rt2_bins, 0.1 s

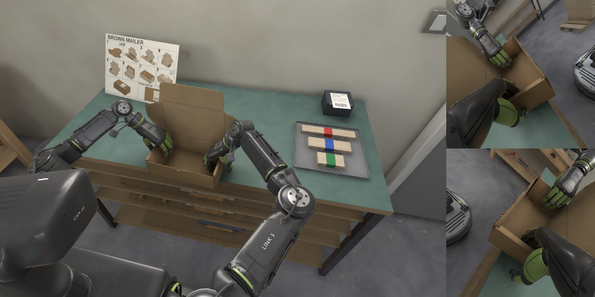R 545 -115 823, -1 -15 -99, 3 99 -15, 59, tips 15 10 124, 21 84 125, 5 84 125, -12 85 121, -28 86 110. L 559 142 837, 0 0 -100, 3 100 0, 22, tips 16 -39 122, 21 -75 125, 5 -77 124, -12 -78 121, -28 -77 109. Base. Camera -10 -272 1564, 66 17 -73, 23 -97 -2

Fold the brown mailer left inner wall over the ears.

0 128 128 128 128 128 128 85 128 128 128 128 128 128 128 128 128 128 128 128 128 128 128 127 127 128 128 128 128 236 127 132 130 128 126 129 128 128 128 128 128 128 128 128 128 128 128 128
